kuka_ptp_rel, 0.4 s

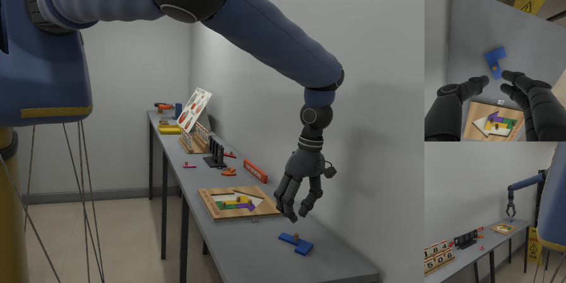R joints 95 80 -113 98 -72 2 -72, 587 -687 941, -3 6 -100, -100 2 3, 23, tips 0 -24 177, 15 22 178, -15 22 178. Torso joints 838. Base. Camera -12 -1251 1321, 49 84 -25, 87 -49 5

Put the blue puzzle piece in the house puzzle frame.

PTP_REL {A1 -4.20, A2 -1.60, A3 -0.78, A4 -2.25, A5 4.85, A6 -0.41, A7 -0.68}
GRIP(18.3)
SET_thumb({thumb_x 0.0, thumb_y 1.3, thumb_z 0.4})
SET_index({index_x 0.0, index_y -1.0, index_z -0.1})
SET_middle({middle_x 0.0, middle_y -1.2, middle_z 0.1})
